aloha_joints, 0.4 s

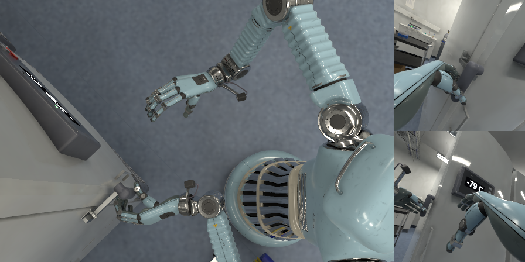R joints 59 84 -118 107 85 67 10, 457 -249 1063, 48 59 -65, 71 17 68, 108, tips 16 23 126, 25 155 127, 7 155 127, -11 156 122, -28 156 103. L joints 36 25 -60 105 -31 -76 148, 574 -17 1054, 60 -68 -42, -76 -65 -4, 41, tips 13 -58 128, 24 -116 128, 7 -114 127, -11 -113 123, -28 -112 106. Torso joints 522. Camera 382 -19 2281, 0 -15 -99, -100 -1 0
[0.636, 0.431, -1.049, 1.832, -0.536, -1.329, 2.589, 0.38, 0.013, -0.058, 0.128, 0.024, -0.116, 0.128, 0.007, -0.114, 0.127, -0.011, -0.113, 0.123, -0.028, -0.112, 0.106, 1.026, 1.461, -2.063, 1.873, 1.476, 1.174, 0.181, 1.00, 0.016, 0.023, 0.126, 0.025, 0.155, 0.127, 0.007, 0.155, 0.127, -0.011, 0.156, 0.122, -0.028, 0.156, 0.103, 0.522]

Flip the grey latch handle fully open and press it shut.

[0.600, 0.488, -1.025, 1.937, -0.498, -1.357, 2.556, 0.86, 0.017, -0.031, 0.126, 0.024, -0.142, 0.128, 0.007, -0.143, 0.127, -0.011, -0.141, 0.123, -0.028, -0.146, 0.106, 1.025, 1.460, -2.062, 1.874, 1.478, 1.174, 0.178, 1.00, 0.016, 0.023, 0.126, 0.025, 0.155, 0.127, 0.007, 0.155, 0.127, -0.011, 0.156, 0.122, -0.028, 0.156, 0.103, 0.522]
